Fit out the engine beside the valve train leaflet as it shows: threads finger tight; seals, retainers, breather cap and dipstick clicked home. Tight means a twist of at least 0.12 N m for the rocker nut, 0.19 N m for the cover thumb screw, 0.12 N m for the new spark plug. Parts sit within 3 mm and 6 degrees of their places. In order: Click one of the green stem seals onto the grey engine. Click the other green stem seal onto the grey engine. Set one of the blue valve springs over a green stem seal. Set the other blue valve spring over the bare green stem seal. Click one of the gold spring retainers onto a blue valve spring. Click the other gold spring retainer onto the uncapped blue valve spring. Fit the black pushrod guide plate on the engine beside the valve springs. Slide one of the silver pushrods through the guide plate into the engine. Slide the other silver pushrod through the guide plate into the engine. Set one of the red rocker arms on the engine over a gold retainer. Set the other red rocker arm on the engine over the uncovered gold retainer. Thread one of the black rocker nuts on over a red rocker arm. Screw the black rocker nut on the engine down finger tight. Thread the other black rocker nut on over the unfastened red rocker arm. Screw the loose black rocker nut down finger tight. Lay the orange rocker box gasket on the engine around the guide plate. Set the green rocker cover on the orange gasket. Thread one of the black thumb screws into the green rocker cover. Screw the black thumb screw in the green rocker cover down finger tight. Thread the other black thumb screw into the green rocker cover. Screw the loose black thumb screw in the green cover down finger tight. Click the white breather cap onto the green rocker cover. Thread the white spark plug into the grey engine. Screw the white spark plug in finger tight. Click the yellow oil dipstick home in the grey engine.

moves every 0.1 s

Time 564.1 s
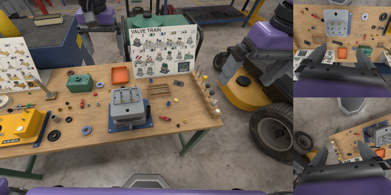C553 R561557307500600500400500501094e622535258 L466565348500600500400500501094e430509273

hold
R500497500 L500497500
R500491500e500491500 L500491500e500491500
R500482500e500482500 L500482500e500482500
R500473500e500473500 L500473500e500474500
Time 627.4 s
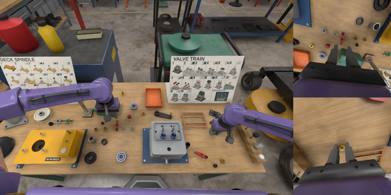C553 R592669317500600500400500499022e632571258 L457647330500600500400500493028e388570288

R470441493
R461440491
R453443490
R449447488 L500500500
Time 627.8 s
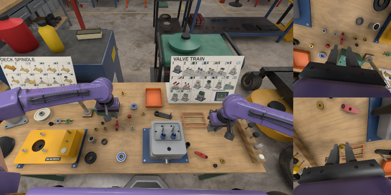C553 R581651315500600501400500499022e633568255 L457647330500600500400500493028e388571288

R446449487e492482521
R444451486e489477526
R442453486e485473532
R440455486e479468537
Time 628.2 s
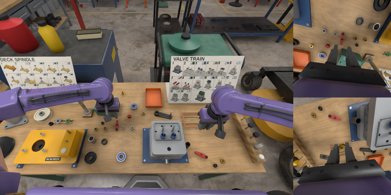C553 R563636311500600500400500499022e630562262 L457647330500600500400500493028e388571288

R438457485e473464540
R437459485e467462541
R435462484
R434465484
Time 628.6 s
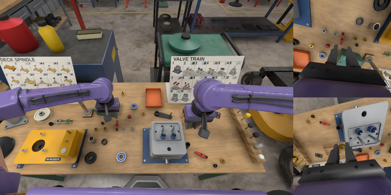C553 R544623306501600500400501499022e621550274 L457647330500600500400500493028e388570288

R434471484e451461537
R435478484e448467535
R444492486e451480532
R455507489
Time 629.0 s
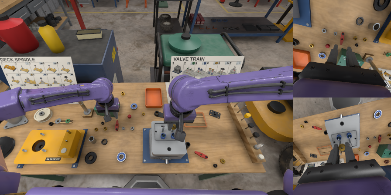C553 R525617302501600500400501499022e606539286 L457647330500600500400500493028e388571288

R471522492
R483529496
R492528498
R497522500
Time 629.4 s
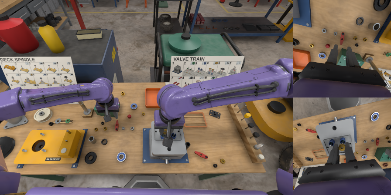C553 R519625300500600500400500499022e598540292 L457647329500600500400500493028e388571288

R499514500e498509506
R500508500
hold
hold
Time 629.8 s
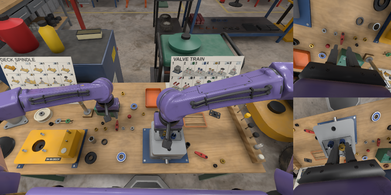C553 R519628300500600500400500499022e597542293 L457647330500600500400500493028e388571288

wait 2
R499502500
R499503500
R499505500
R500505500
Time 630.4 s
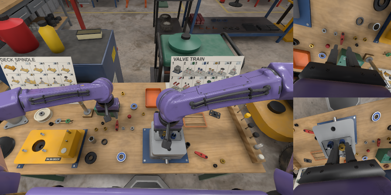C553 R519629300500600500400500499022e597542294 L457647330500600500400500493028e388571288

R500506500
R500505500
R500504500
hold
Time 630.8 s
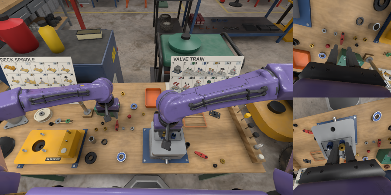C553 R519630300500600500400500499022e596543294 L457647330500600500400500493028e388571288

hold
hold
R500505500
R500509500
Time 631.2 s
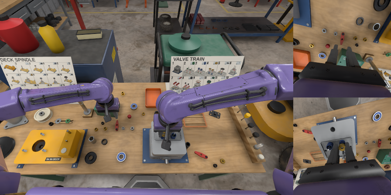C553 R519631300500600500400500499022e596543295 L457647330500600500400500493028e388571288

R500511500
R500509500
R500509500
R500511500
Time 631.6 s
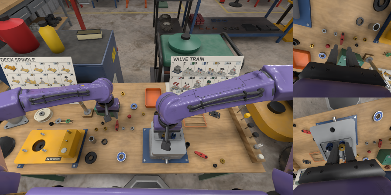C553 R519633301500600501400500499022e596544296 L457647330500600500400500493028e388571289

hold
hold
R500505500
R500502500e501504501
R500499500e501502500
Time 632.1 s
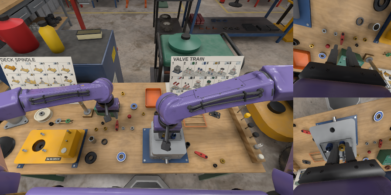C553 R519633300500600500400500499022e596544295 L457647330500600500400500493028e388571288

R500497500e501500499
Re500499499
hold
hold
hold
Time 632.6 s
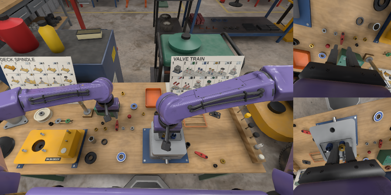C553 R519633300500600500400500499022e596544295 L457647329500600500400500493028e388570288

R499497500500500500510
hold
hold
hold
R501495500
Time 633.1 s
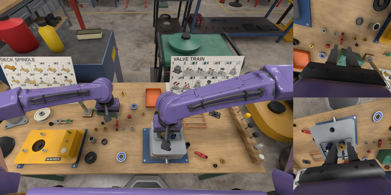C553 R519632300500600500400500499032e596544295 L457647330500600500400500493028e388571288

R501484500500501500500
R503469502500502500500e508486488
R506453505500503500500e511482482
R512449510500504500506e518482477
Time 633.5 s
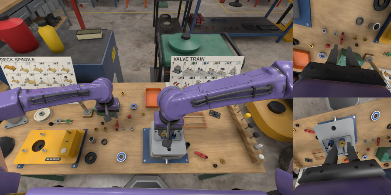C553 R520624301500600500400500500032e598540292 L457647329500600500400500493028e388571288

R520456515500506500500e522487476
R531474519500507500500e527498477
R543494523500508499500e532510478
R553512522500509499500e538521476
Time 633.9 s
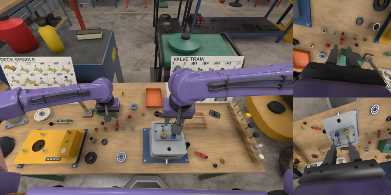C553 R528614306500600500400500507038e607538285 L457647330500600500400500493028e388571288

R559525518500510499500e542529473
R563534511500510500500
R564539504500509500500
R565541498500509499500
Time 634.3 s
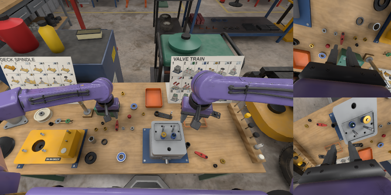C553 R546623311499600500402499517038e620548275 L457647329500600500400500493028e388571288

R564542492500509499500
R563542487500509499500
R562542483500508499500
R561542478500508499500
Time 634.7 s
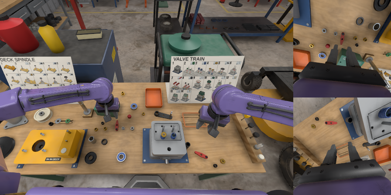C553 R566635309499600500404499527038e631561259 L457647329500600500400500493028e388571288

R559542473500509499500
R556541467500509499500e507555420
R552540461500510499500e497552415
R548540455500510499500e487544413
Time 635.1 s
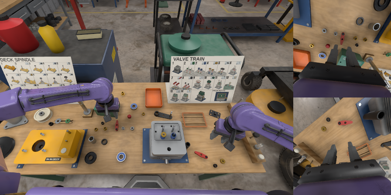C553 R584648300499600500407499536038e635578235 L457647329500600500400500493028e388571288

R542541450500511499500e478536414
R533541453500510499500e475526427
R523541461499509499500e479516449
R513536474499507499500e487509471
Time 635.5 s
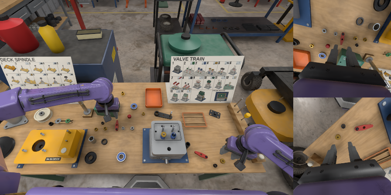C553 R595661286499600501411499546038e629588211 L457647330500600500400500493028e388571288

R507528486
R503518495500502499500
R501511498
hold
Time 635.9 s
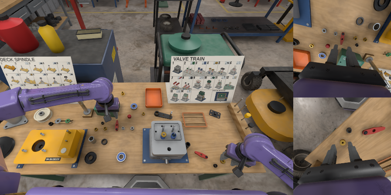C553 R597668282500600500413500549038e628589208 L457647329500600500400500493028e388570288

hold
hold
hold
R499507501
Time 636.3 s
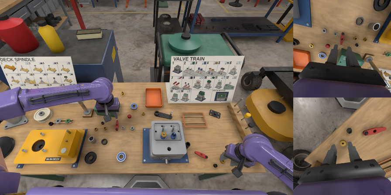C553 R597669282500600500413500549038e628589208 L457647330500600500400500493028e388570288

R499513501
R499518501
R499519501
R499516500
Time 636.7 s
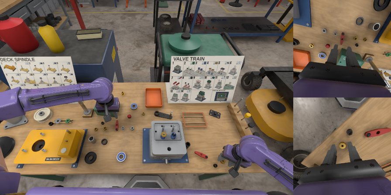C553 R597674283500600500413500549038e629589211 L457647330500600500400500493028e388570288

R499512500
hold
R500503500
hold
